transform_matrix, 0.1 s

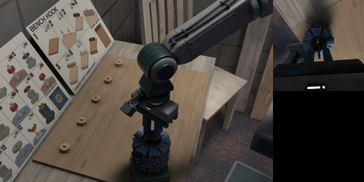R 384 490 172, 1 0 -100, 100 -9 1, 21. Base. Camera 119 955 767, 43 -63 -65, -82 -57 1
matrix: 0.092 0.996 0.009 0.384 0.996 -0.092 0.001 0.490 0.002 0.009 -1.000 0.172; gripper: 0.021
base: 0.000 0.000 0.000

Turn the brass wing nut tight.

matrix: 0.083 0.997 0.009 0.385 0.997 -0.083 0.001 0.490 0.002 0.009 -1.000 0.173; gripper: 0.061
